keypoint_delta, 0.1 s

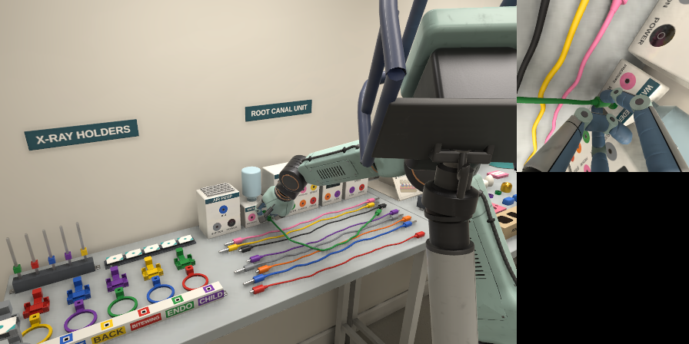R 21 512 951, -29 78 55, -37 -62 69, 20, tips 0 28 102, 12 -3 143, -13 -3 143. Base. Camera 553, -1 36 93, 100 2 0

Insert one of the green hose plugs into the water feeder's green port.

R500501501503506492495493507t500500499i509506499m491506499 B500500500
